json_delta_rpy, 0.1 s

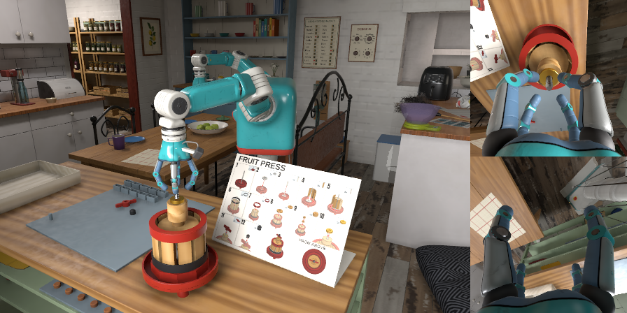R 394 -280 319, 0 0 -100, 0 100 0, 126, tips 0 -73 123, 72 0 123, 0 72 123, -72 0 123. L 188 805 272, 0 1 -100, -23 97 1, 42, tips 0 28 123, 28 0 123, 0 -28 123, -28 0 123. Base. Camera -94 1620 632, 15 -94 -31, -99 -15 0

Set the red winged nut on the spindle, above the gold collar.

{"left": {"position": {"x": 11.5, "y": -12.7, "z": 3.3}, "rotation": {"roll": 0.0, "pitch": 0.0, "yaw": -0.5}, "grip": 0.14}}
